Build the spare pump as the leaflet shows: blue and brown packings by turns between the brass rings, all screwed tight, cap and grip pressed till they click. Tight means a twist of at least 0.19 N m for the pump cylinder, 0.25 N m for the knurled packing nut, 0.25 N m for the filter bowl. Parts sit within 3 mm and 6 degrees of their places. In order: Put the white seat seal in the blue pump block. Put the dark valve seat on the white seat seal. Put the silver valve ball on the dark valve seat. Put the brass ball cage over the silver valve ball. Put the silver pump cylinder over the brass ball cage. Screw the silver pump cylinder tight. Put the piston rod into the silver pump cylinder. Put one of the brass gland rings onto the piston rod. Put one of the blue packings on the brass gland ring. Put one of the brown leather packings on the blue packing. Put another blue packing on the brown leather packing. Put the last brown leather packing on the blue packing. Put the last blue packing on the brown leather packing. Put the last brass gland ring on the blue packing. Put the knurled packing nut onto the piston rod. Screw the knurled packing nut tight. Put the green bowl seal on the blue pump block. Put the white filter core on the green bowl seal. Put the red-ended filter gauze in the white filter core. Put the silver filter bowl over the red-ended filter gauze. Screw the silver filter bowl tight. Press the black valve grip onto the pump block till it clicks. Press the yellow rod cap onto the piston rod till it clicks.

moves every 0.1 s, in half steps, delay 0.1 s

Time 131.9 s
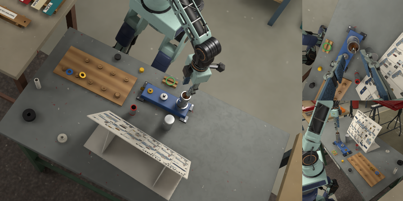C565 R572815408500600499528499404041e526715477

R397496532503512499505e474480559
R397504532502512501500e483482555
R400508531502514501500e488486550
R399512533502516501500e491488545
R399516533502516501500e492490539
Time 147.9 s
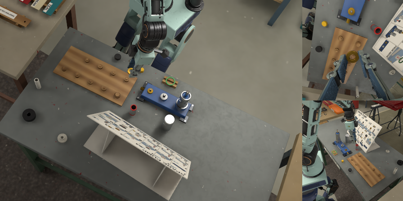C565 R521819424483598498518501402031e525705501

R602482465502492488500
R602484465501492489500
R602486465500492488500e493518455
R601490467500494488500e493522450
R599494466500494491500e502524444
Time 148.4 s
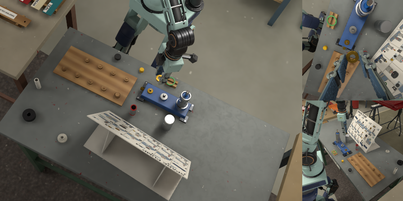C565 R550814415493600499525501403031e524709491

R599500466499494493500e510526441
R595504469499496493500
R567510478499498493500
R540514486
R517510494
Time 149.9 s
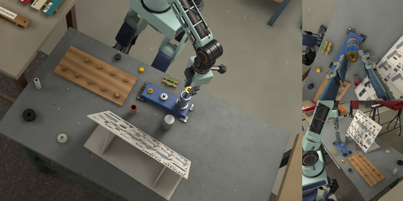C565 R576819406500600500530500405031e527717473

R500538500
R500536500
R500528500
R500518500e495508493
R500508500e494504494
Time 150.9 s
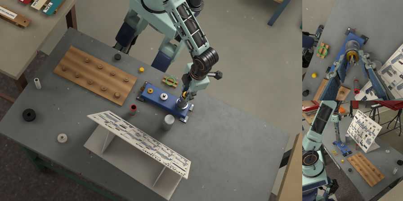C565 R577830406500600500530500405031e527721468

hold
hold
R500490500
R500474500
R498450499
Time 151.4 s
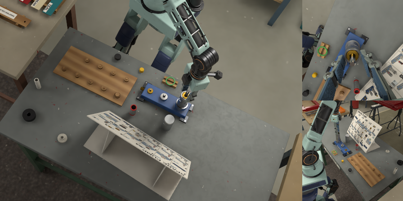C565 R577829406500600500530500405041e527720469

R494426499
R469424499499498502504e490478538
R431440496499496502500
R403464494499494502506
R393480490499494502500
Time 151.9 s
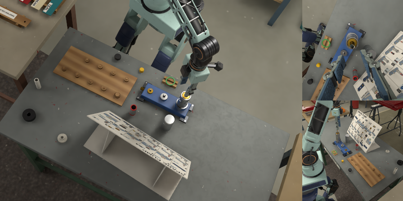C565 R569812406499600498532499405045e525715478

R389490490499494502503
R387496489500492504500e462502522
R388500492500490504500e460506519
R390504491498490503500e462508518
R389508490498492503505e464508514
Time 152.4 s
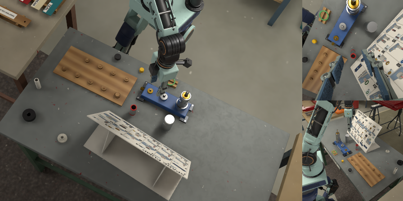C565 R539809403498600497539498408050e515714486

R389510490497492505500e464512512
R393512490497490505503
R389514490497490505500
R389516490498490503500
R390518491498490503500
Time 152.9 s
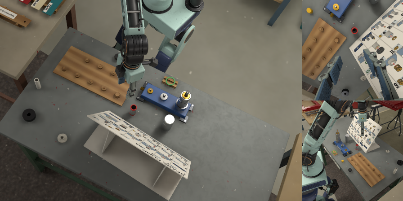C565 R508812400495600494547497412058e504717489

R392520492497490505505e455526502
R390522491496488507500e453530501
R393524490497488505503
R393526490497490505500
R393528490497490505500
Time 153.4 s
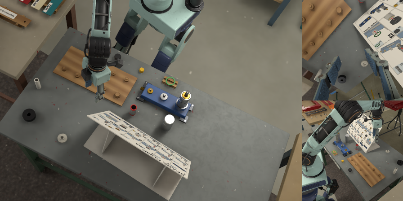C565 R478818398492599491556497417065e492726489

R391530490497490505500
R393534490497490505500e457550492
R396536490497492505500e457554490
R396540490497492505505
R398544489497492505500
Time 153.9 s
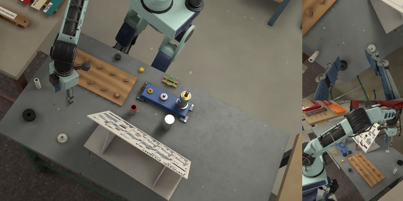C565 R446828395489599489564499423065e478742485

R403552489497492505500
R406558488497492505497
R415568489497494505500
R428576489495494504500
R449572492
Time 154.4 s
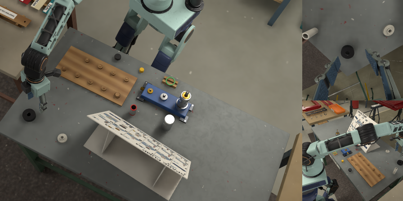C565 R422842393487598487569500427068e473758479

R475556495498498503500
R493534496e493522501
hold
hold
hold
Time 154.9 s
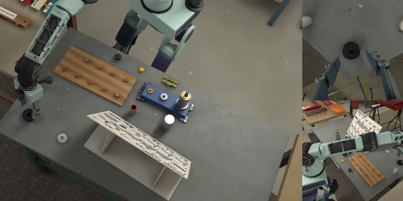C565 R415855392486598486571500429068e470768477

hold
R492514498
R486530497
R489546496
R493550496
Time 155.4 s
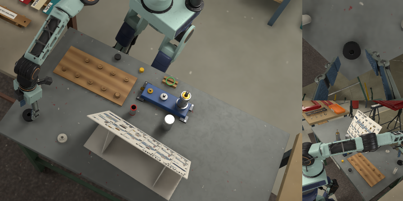C565 R414858392485598485570500429068e470771476

R497540498
R498528499
R500512500
hold
hold
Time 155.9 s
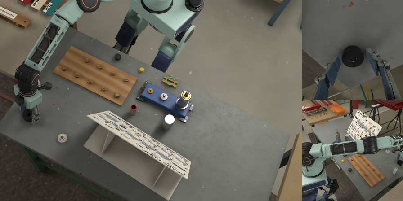C565 R413867392485598485571500429068e470777474

hold
hold
hold
R500500500500498500476
hold
hold
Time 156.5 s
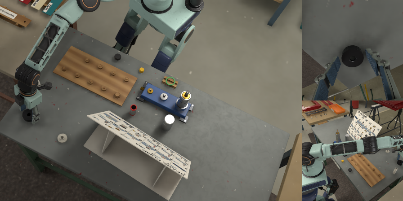C565 R413867392485598485571500430066e470777474

hold
hold
hold
R499492502
R500476500
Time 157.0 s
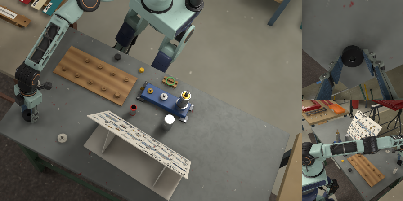C565 R413866392485598485571500430053e470776474

R509450500502490501500
R526422503505474503500
R545412505510462503500
R565416507511456504500e509432521
R579428506514450503500e512438523
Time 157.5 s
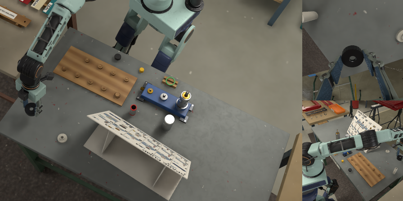C565 R420850392486598487584505446053e471765477

R587434508514444503500
R594442509515438502500
R598450509515434502500
R599454507516432500500
R602458507516428500500e516468509
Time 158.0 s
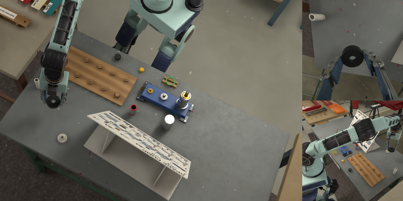C565 R447833395488599493599513507053e477746484

R604462508516426500500e514474508
R604466510517422498500
R605466509516420495500
R606468507516420495500
R606470507515418494500e513492489
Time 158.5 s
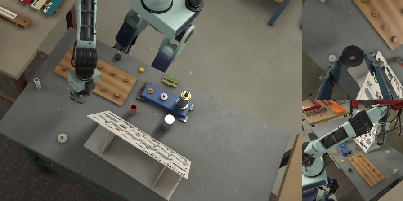C565 R472824397491600499574507567053e480740485

R606474507515418494500e510500487
R603476509514420492500e511502481
R607478510514418492500e513502477
R606480507512420491500e514506471
R606480507513420489500e514510467
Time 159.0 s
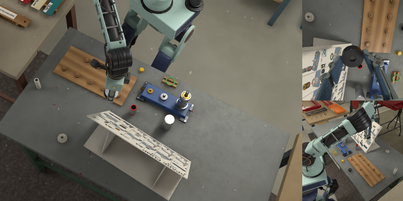C565 R504817399494600507498493600053e485739480

R608482508513420489500e517512461
R605484509511426488500e520512461
R605484509510428487500e522514460
R608486508510428487500e527518456
R608488508508432486500e532518451
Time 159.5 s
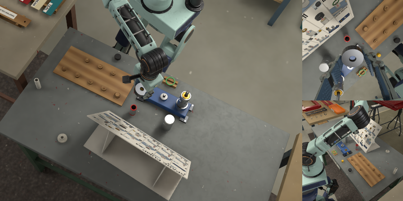C565 R531813402497599513437488576053e489742471

R606490507508438486500e534520452
R608492508508440486500e539520451
R608496508505444487500e543520451
R606500507504450489500e547522453
R599506507504458489500
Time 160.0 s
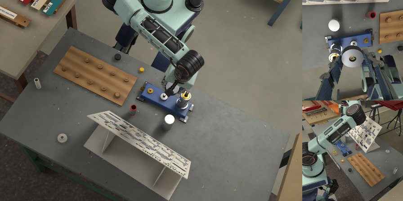C565 R563811404500598519403495524053e503748455

R584512506503468490500
R553518504501480494500
R526516503500488496500
hold
hold
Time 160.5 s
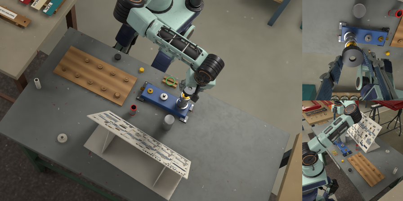C565 R577815405501598521400500506053e510751449

hold
hold
R501514503
R502530505
R502546505
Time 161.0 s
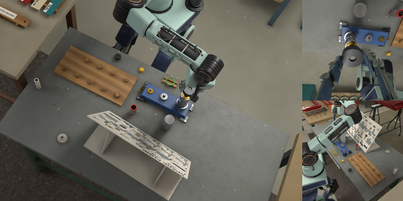C565 R577817406501598521400500506053e509752449

R499550502
R500544500e490524494
R500534500
R500524500
R500516500
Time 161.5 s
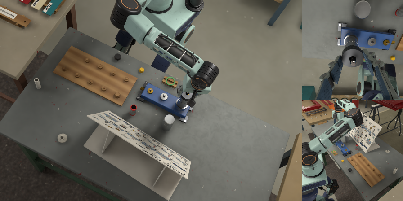C565 R577829406501598521400500506053e507757447

R500510500
hold
hold
R502502501500518500500
R500502500500538500500
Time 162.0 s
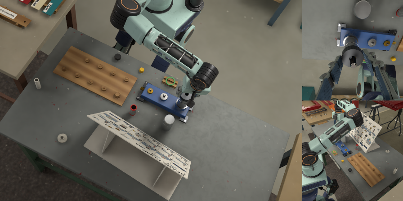C565 R577830406501598521400500508053e507758447

R500502500500556500500e480490516
R500504500498570499500
R501504503498574499500
R501504503500576500500e474476529
R501504503500576500500
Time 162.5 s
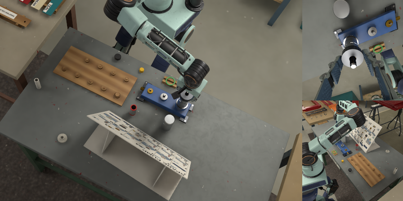C565 R576830406514598515426500567053e501752454

R501504503500576500500
R501504503500576500500e486466533
R501504503500576500500
R503506504500576500500
R503506504500576500500
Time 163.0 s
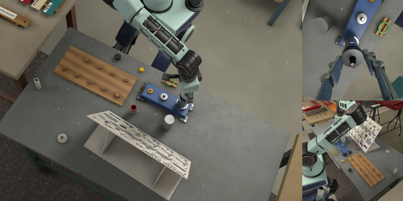C565 R576830406520598504482500598053e498744461

R503506504499576502500e517448535
R503506504499578502500
R503506504500576500500
R503506504500576500500
R503506504499578502500
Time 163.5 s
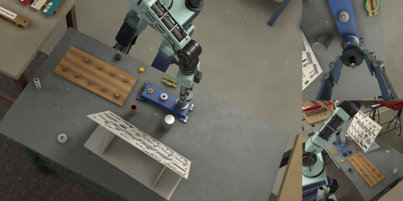C565 R576830407518598489551500586053e503729470

R503506504501574503500e559454522
R503506504502562501500
R503506504500546500500
R501506503500526500500
hold
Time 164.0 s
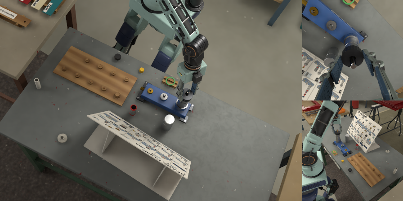C565 R576830407510598481589500546053e517718477

hold
R502508501502500501514
R500508500503494502511
R501504498504462505500
R499498497508424507500
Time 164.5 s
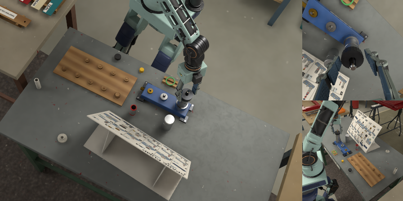C565 R577831407510598483587500549064e518718476

R499498497511400509500e447564447
R500500496509390512500
R501500498506384515500e479562447
R502500501503384515500
R501500498501394514500
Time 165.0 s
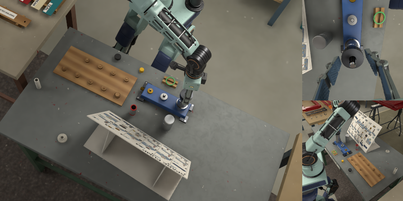C565 R577830407507600499508501600064e508733464

R503500499500410512480
R502502501499448506500
R500500500499482502500
hold
R498500499499508502500e498502499
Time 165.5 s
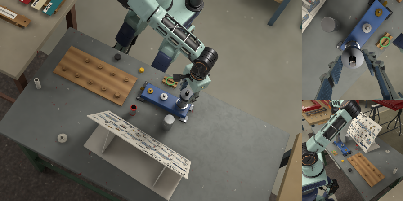C565 R577831407500600501455500589053e508739458

R498500499499538502500
R498500499498574499500
R498500499497600501500
R498502499497612501500e530464517
R498502499497618501500
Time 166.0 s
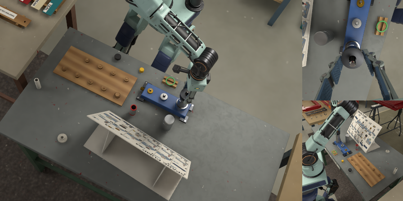C565 R577831407500600501523499597053e513733461

R498502499497618501500
R499502502498618503500e539464520
R499502502498620503500
R499502502498616503500
R499502502498616503500e539474517
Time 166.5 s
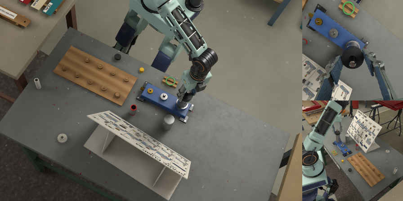C565 R577831406501600500597499522053e523723466

R499502502498618503500
R501502503501616503500
R502502501501618503500
R502502501501618503500e538484510
R502502501501618503500
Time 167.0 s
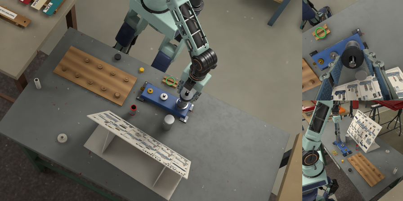C565 R576831406501600500571499430053e531719470

R502502501501616503500
R502502501501616503500
R503502499501614503500e527496506
R503502499502606501500
R503502499500590500500
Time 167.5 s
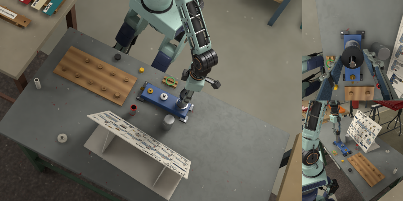C565 R576831406500600500471500404053e540715473

R503502499500554500500
R501502498500518500500
hold
hold
R501502498500498500514
R500502500500494500511
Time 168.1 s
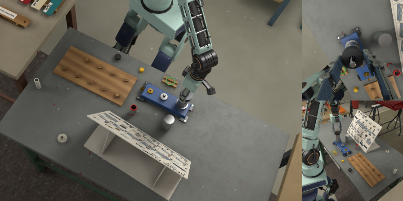C565 R576831406500600500441500419053e543715474

R500502500500464500500
R498500499501428498500
R500500500501402498500
R500500500501388498500e467508489
R500500500500384500500
